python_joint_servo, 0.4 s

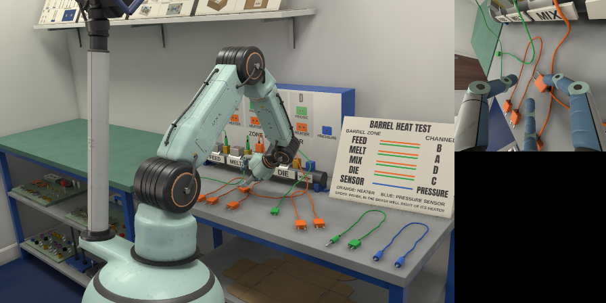R joints 0 35 107 81 53 34, 495 198 865, 17 79 -58, -10 -57 -81, 49, tips 0 -33 147, 28 16 147, -28 17 147. Torso joints 215. Base. Camera -674 -780 1443, 70 64 -30, 66 -75 -7
arm.servo_j([0.001, 0.602, 1.869, 1.414, 0.933, 0.595])
arm.gripper.move(0.049)
arm.move_thumb(0.000, -0.033, 0.147)
arm.move_index(0.028, 0.016, 0.147)
arm.move_middle(-0.028, 0.017, 0.147)
torso.move(0.215)
base.move(0.000, 0.000, 0.000)

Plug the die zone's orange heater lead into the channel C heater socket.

arm.servo_j([0.001, 0.616, 1.869, 1.429, 0.931, 0.589])
arm.move_middle(-0.029, 0.017, 0.147)
